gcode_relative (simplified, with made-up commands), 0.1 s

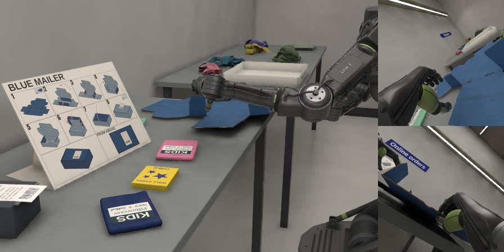R 394 -45 43, 91 8 -40, 40 2 91, 0, tips 16 44 122, 20 56 122, 3 56 119, -12 73 122, -27 75 109. L 588 261 119, 32 -53 -79, -38 69 -61, 58, tips 16 -10 125, 21 -83 126, 4 -83 125, -12 -83 122, -28 -85 109. Base. Camera 114 1606 466, 36 -89 -30, -93 -37 -1

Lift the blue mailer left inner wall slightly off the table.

T1 G91 G1 X0.0 Y0.0 Z3.1 A0.0 B0.3 C0.0 S0.3
T2 G91 G1 X-15.0 Y11.6 Z-5.3 A0.1 B-0.2 C-1.0 S57.8
